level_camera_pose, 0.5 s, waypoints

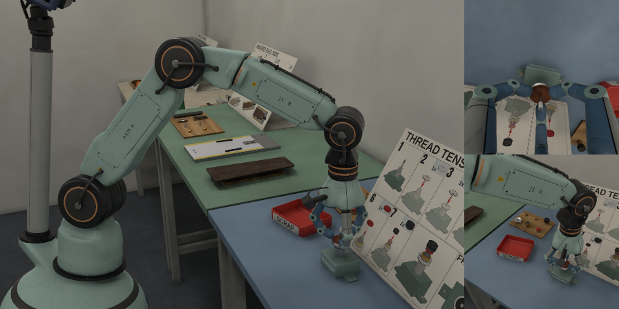R 203 591 991, -1 100 0, -2 0 100, 29, tips 0 -24 132, 18 11 133, -19 10 133. Base. Camera 661, -2 36 93, 100 5 0
R551648498499600500498500600029t500500500i500500500m500500500 B500500500

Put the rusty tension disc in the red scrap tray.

R551642498499600500498500600014t500505498i494496496m508497496
